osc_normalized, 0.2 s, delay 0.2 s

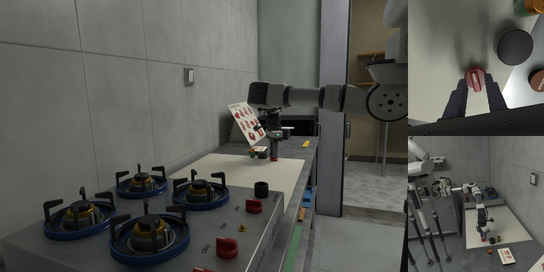R 629 -397 42, 0 -1 -100, 50 -86 1, 28. Base. Camera 372 864 372, 44 -88 -18, -90 -44 -5

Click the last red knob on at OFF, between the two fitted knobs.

[0.002, 0.001, -0.005, 0.000, 0.000, 0.000, 1.00, 0.000, 0.000, 0.000]
